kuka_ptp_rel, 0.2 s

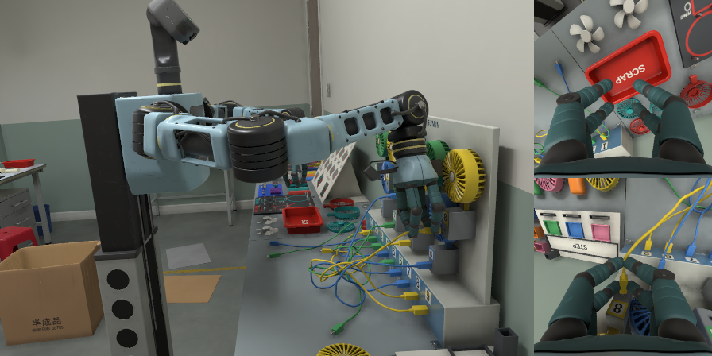R joints 82 46 -76 78 66 -102 -65, 570 -347 1017, 7 -29 -95, -4 96 -29, 0, tips 19 -5 131, 19 7 132, -19 11 130, -19 -10 130. L joints 63 82 -67 126 84 -88 -76, 377 320 964, 0 0 -100, 48 88 0, 26, tips 18 21 131, 19 -21 131, -19 -21 131, -19 21 131. Torso joints 728. Base. Camera 304 -1063 1288, -2 98 -22, 100 0 -7

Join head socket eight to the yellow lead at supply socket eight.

R: PTP_REL {A1 0.19, A2 -1.13, A3 -0.07, A4 -1.99, A5 -0.29, A6 0.28, A7 -0.83}
L: PTP_REL {A1 0.00, A2 -0.20, A3 -0.02, A4 -0.25, A5 -0.03, A6 -0.06, A7 -0.07}
